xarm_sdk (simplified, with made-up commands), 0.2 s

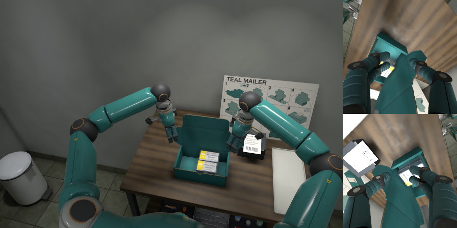R 556 -134 1003, 9 7 -99, -87 48 -4, 37, tips 0 -28 145, 12 27 146, -12 26 147. L 554 140 1002, 9 -8 -99, 86 52 4, 37, tips 0 28 146, 12 -27 147, -12 -27 146. Base. Camera -189 -107 1791, 72 23 -65, 26 -96 -6
right.set_servo_cartesian([555.6, -133.6, 1002.6, -177.6, 6.2, -118.8])
right.set_gripper_position(250)
right.move_thumb(0.0, -27.7, 145.4)
right.move_index(11.5, 26.6, 146.2)
right.move_middle(-11.5, 26.3, 146.8)
left.set_servo_cartesian([554.1, 140.4, 1002.3, 177.8, 6.6, 120.8])
left.set_gripper_position(252)
left.move_thumb(0.0, 27.7, 145.6)
left.move_index(11.5, -26.8, 146.8)
left.move_middle(-11.5, -26.8, 146.4)
base.move(0.0, 0.0, 0.0)

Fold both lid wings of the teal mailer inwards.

right.set_servo_cartesian([569.3, -139.8, 1006.4, -176.3, 5.9, -110.3])
right.set_gripper_position(254)
right.move_thumb(0.0, -27.9, 145.5)
right.move_index(11.5, 27.0, 146.3)
right.move_middle(-11.5, 26.7, 146.9)
left.set_servo_cartesian([567.6, 143.6, 1007.6, 176.2, 5.9, 111.9])
left.set_gripper_position(253)
left.move_thumb(0.0, 27.6, 145.4)
left.move_index(11.5, -26.9, 146.7)
left.move_middle(-11.5, -26.9, 146.3)
base.move(0.0, 0.1, 0.0)
